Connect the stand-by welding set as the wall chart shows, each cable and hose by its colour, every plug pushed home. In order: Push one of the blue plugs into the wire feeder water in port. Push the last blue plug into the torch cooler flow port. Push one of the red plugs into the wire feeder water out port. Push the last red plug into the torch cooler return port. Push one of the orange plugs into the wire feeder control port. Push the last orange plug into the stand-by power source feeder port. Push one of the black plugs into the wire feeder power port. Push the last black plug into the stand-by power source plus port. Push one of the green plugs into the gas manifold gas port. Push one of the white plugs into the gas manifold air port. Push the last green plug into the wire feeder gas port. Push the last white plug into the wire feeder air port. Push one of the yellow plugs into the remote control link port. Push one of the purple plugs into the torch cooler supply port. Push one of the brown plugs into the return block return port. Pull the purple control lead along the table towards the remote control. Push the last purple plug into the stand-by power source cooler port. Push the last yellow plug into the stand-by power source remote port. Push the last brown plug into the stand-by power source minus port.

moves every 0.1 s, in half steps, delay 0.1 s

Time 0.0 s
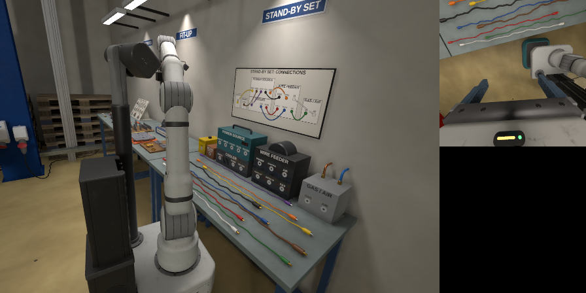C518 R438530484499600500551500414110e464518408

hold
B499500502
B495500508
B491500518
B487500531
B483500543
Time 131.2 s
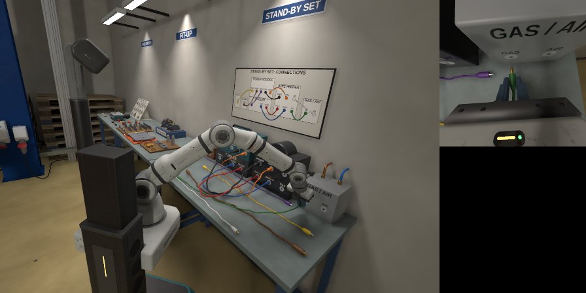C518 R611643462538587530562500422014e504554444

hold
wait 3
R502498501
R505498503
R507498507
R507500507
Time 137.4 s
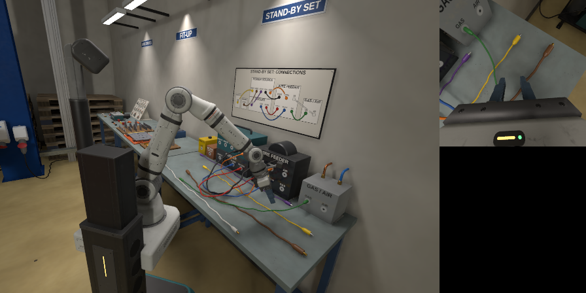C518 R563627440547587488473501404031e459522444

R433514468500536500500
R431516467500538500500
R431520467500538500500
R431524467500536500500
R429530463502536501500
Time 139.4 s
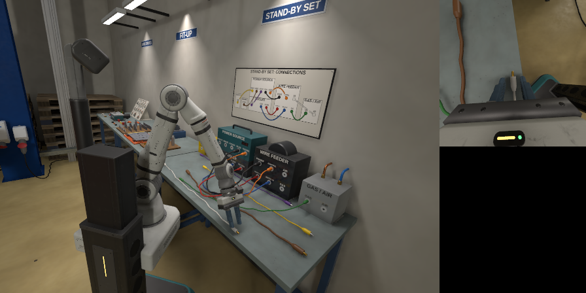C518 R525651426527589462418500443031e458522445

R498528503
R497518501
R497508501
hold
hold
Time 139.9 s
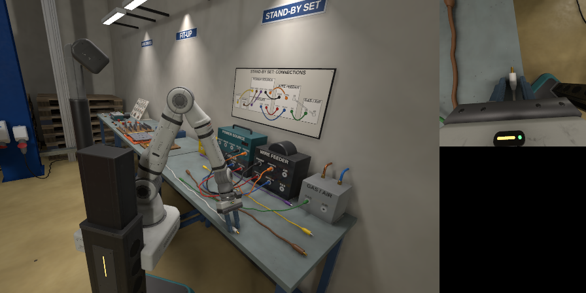C518 R525656426526589462418500443031e462523445

R502500501500500500468
hold
R500500500
hold
hold
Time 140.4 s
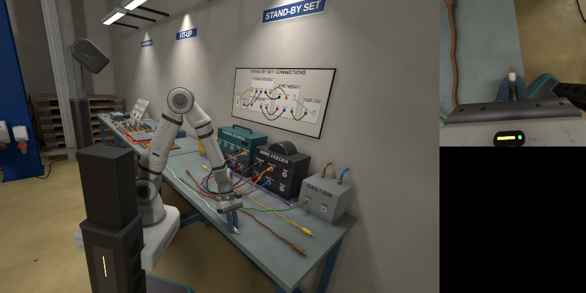C518 R525656426526589462418500443014e462523445

hold
R500496500
R500484500
R503466499500498500500
R513446502500488500500
R528432504500478500500
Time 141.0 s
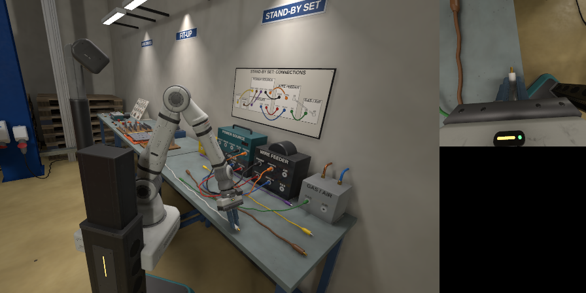C518 R526649426528589463420500439014e456521445

R551434507500470500500
R571448508500464500500
R582462510500462500500
R583472512500464500500
R582480510498464499500
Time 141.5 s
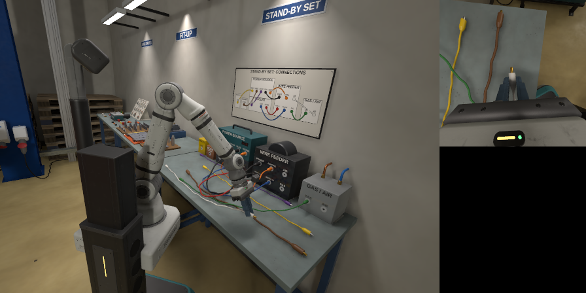C518 R544636429538589474443500418014e454520443

R579488511498462499500
R577490510501462498500
R577492510501464498500
R576496512498464499500
R575498513498462499500
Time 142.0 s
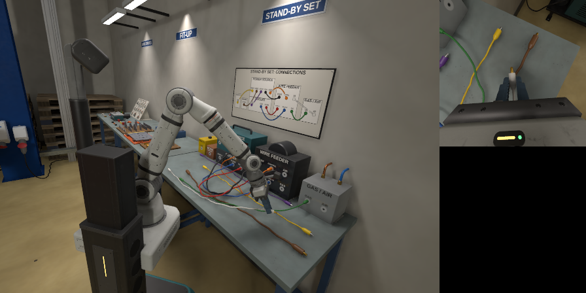C518 R566633432545588488474500404014e465525442

R576498512501462498500
R574502511501462498500
R575506513500462500500
R575506513500462500500
R577508514501462498500
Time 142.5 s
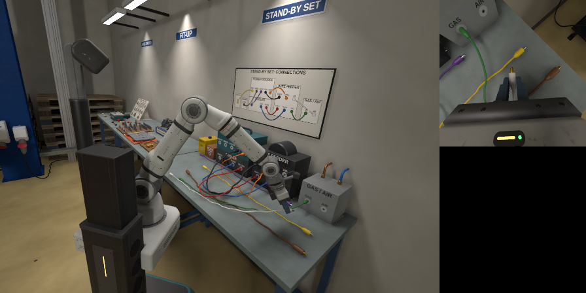C518 R586634435547588504508500400014e480533439

R577510514501464498500
R577512517499464497500
R581514519499462497500
R582516520501462498500
R584518522501464498500
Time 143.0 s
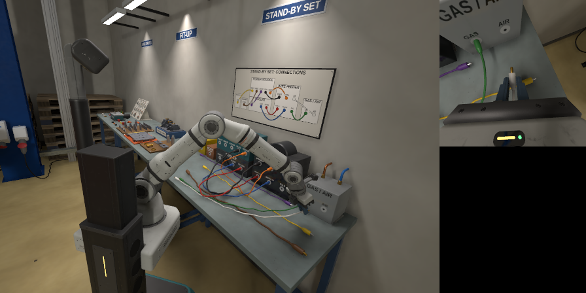C518 R608637440543588521542500409014e498547436

R577520524501470498500
R566518524500474500500
R549516520500480500500
R535512516501486498500
R518506509
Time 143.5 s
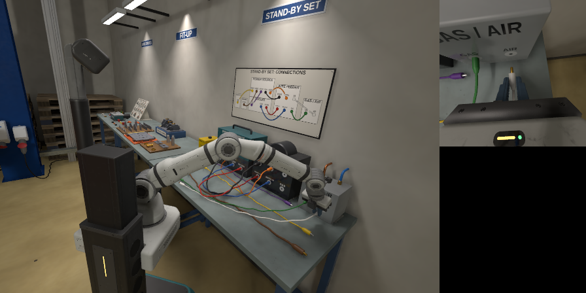C518 R624642446538588530561501421014e512566436

R505502503
hold
hold
R500500500
R503500502
R507500504497498501500
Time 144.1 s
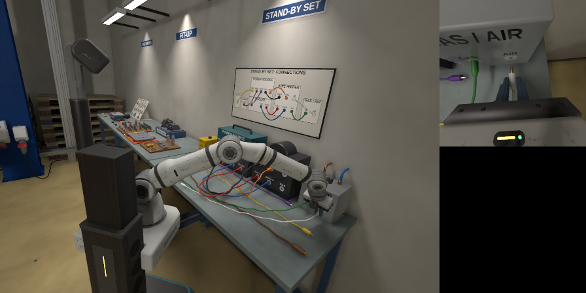C518 R625642446538587530562501421014e513567436

R508500505
R508498505
R508498505
R508498505
R507500507499500502500
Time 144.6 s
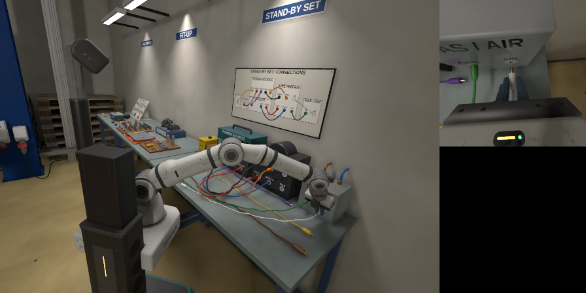C518 R627642448538588530562500422014e515570437

R508500505
R510500507
R508500505
R507500507
R507500507
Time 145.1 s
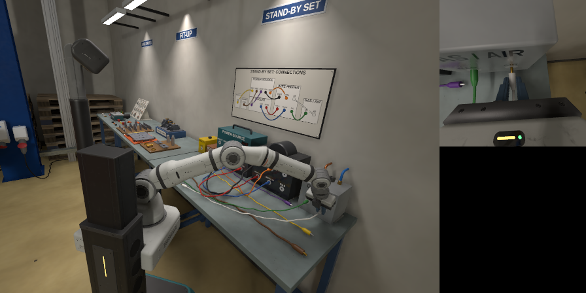C518 R629642450537588529562500422014e517573438

R510500507
R512500508
R512500508
R512500508499502497500
R515500510
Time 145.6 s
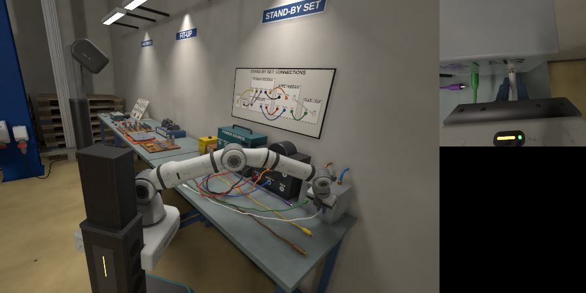C518 R631642451536589529562500422014e518576438

R517500511
R517500514
R517500511
R520500513
R522500517
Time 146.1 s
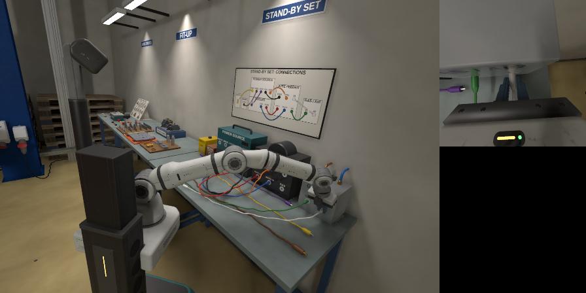C518 R632642452535589528562500422014e519580439

R503502502501500498500
R503502502502500497500
hold
hold
hold
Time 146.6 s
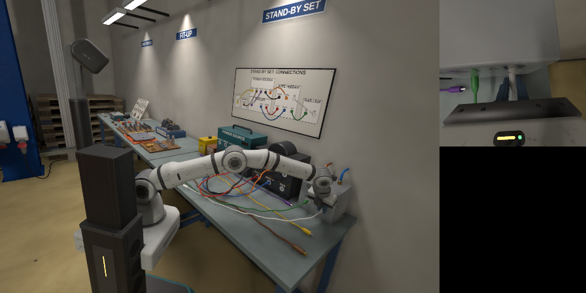C518 R632642452536589529562500422014e519578439

hold
R500500500500500500500
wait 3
R500500500500500500514
hold
hold
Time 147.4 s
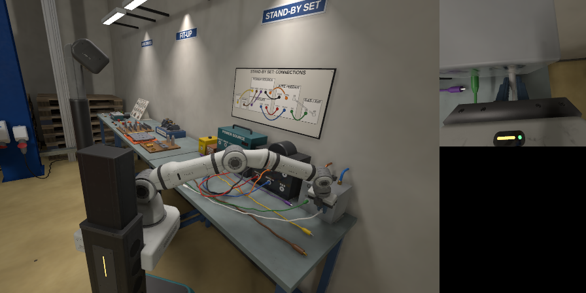C518 R632642452536589529562500422018e519578439

hold
R498496499
R496482495501500496500
R491470492501500496503
R486468493
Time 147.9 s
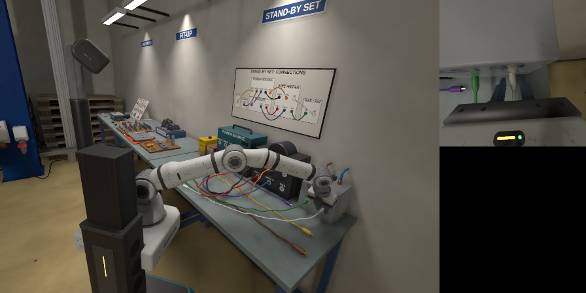C518 R631640451537588529562499422031e517574438

R477476499500498500500
R457482510500492500500
R434482521500486500500
R413484531500482500500
R402484536500480500500
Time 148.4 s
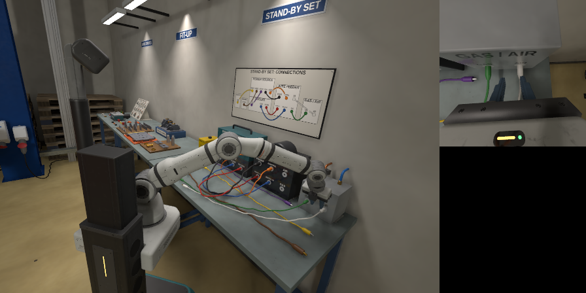C518 R619634453536588531568499426031e507557439

R397484537499478502500
R397486537501476503500
R395488539501476503500
R395488539500476500500
R397488540500474500500
